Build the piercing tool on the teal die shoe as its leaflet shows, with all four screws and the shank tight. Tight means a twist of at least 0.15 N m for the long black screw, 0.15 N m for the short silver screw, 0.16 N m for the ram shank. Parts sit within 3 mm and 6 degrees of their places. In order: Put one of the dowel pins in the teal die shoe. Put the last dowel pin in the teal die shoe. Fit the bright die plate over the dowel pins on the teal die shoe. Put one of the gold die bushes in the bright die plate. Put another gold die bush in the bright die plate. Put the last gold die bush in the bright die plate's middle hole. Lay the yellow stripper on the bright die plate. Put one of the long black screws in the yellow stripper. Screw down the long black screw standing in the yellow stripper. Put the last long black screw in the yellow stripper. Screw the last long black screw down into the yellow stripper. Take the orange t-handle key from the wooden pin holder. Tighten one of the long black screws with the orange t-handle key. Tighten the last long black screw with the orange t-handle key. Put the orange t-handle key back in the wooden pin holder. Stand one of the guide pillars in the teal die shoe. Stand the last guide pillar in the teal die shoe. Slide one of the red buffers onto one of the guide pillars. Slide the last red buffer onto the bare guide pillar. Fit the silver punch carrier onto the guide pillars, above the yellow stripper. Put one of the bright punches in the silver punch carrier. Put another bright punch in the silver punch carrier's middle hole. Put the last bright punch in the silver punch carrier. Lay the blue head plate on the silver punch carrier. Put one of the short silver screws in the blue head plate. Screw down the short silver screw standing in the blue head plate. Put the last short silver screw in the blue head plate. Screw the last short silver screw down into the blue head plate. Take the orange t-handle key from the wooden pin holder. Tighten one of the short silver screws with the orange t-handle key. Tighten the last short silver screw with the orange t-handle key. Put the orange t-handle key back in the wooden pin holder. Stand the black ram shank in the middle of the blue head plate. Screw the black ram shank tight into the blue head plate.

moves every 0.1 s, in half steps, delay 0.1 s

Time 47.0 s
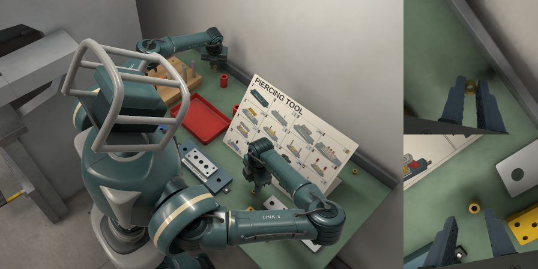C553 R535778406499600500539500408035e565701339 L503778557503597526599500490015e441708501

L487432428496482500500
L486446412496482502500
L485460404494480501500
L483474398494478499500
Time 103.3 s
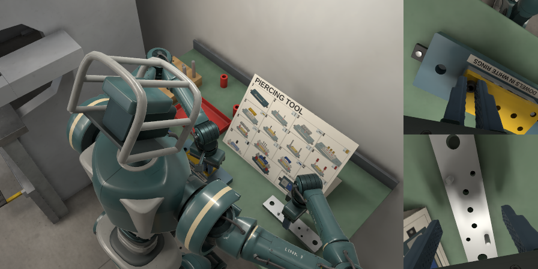C553 R566777375501600500425500433076e570703302 L496774419500600500427500568012e456704480

L500500500500606500500
L500500500500606500500
L500500500500608500500
L500500500500608500500e504484496
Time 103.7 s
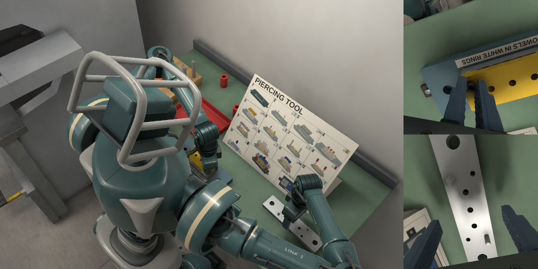C553 R566778375501600499425500433076e570703302 L496774419500600500500500600012e456703480

L500500500500606500500
L500500500500606500500
L500500500500606500500
L500500500500606500500
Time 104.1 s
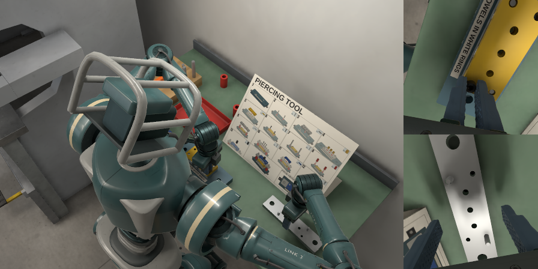C553 R566778375501600499425500433076e570703302 L496774418500600500573500568012e457700479

L500500500500608500500e502486498
L500500502500608500500
L500500502500606500500
L500500502500606500500
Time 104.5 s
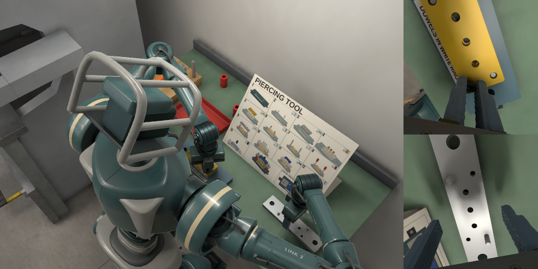C553 R566778375501600500425500433076e570703302 L496774418500600500600500493012e457698479

L500500502500606500500
L500500502500606500500
L500500502500608500500
L500500502500608500500e505486494
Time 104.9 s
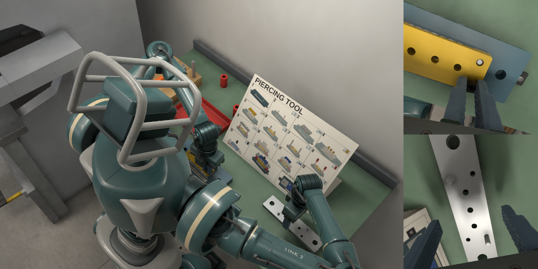C553 R566778375501600500425500433076e570703302 L496774418500600499563499422012e457697479

L500500502500606500500
L500500502502606500500
L500500502502606500500
L500500502500606500500
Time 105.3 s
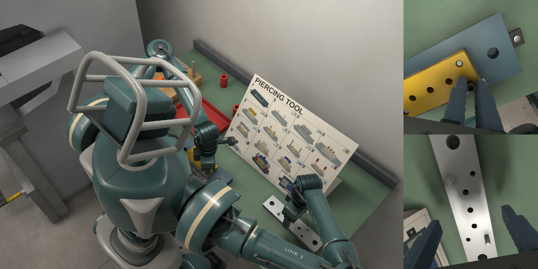C553 R566778375501600500425500433076e570702302 L496774418500600500496500400012e458695479

L500500502500608500500
L500500500500600500511
L500500500500560500500
L500500500500520500500
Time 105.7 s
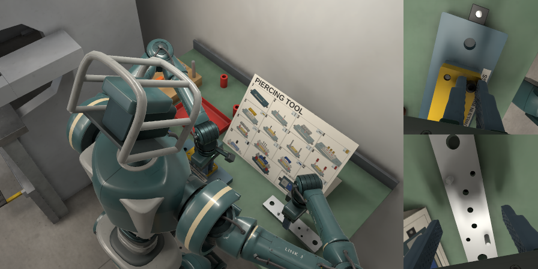C553 R566778375501600499425500433076e570702302 L496775419500600499428499431022e458694478

hold
hold
hold
L500500500500454500500e502496496
L500500500500410500500
